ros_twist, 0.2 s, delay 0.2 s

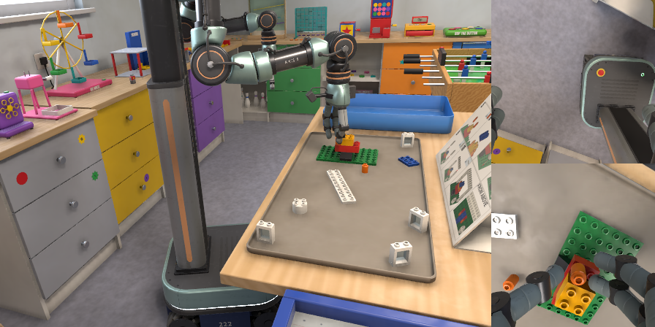R 366 -299 836, 1 -1 -100, -12 99 -1, 25, tips 0 -17 145, 12 27 147, -12 22 146. L 242 280 863, 0 0 -100, 0 -100 0, 126, tips 0 75 145, 12 -74 147, -12 -74 147. Base. Camera 108 -1280 1222, 1 91 -42, 100 -4 -6

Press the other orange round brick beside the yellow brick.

right_twist: {linear: {x: 0.022, y: -0.036, z: 0.050}, angular: {x: 0.00, y: 0.00, z: -0.26}}
right_gripper: {position: 0.029}
right_thumb: {thumb_x: 0.000, thumb_y: 0.000, thumb_z: 0.000}
right_index: {index_x: 0.000, index_y: -0.006, index_z: 0.000}
right_middle: {middle_x: 0.000, middle_y: 0.000, middle_z: 0.000}
left_twist: {linear: {x: 0.000, y: 0.000, z: 0.000}, angular: {x: 0.00, y: 0.00, z: 0.00}}
left_gripper: {position: 0.126}
left_thumb: {thumb_x: 0.000, thumb_y: 0.000, thumb_z: 0.000}
left_index: {index_x: 0.000, index_y: 0.000, index_z: 0.000}
left_middle: {middle_x: 0.000, middle_y: 0.000, middle_z: 0.000}
cmd_vel: {linear: {x: 0.000, y: 0.000}, angular: {z: 0.00}}
